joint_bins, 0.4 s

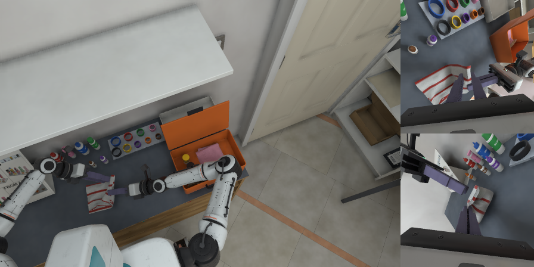R joints 72 44 -110 112 133 7 6, 437 42 92, 33 87 -37, 16 -44 -89, 3. L joints 88 30 -99 74 127 -70 11, 494 47 127, -24 -53 -81, -33 -74 58, 23. Torso joints 357. Base. Camera 57 -235 1281, 37 -16 -91, -40 -92 -1

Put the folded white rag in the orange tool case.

128 128 128 128 128 128 128 3 128 128 128 128 128 127 128 50 128 128 128 128
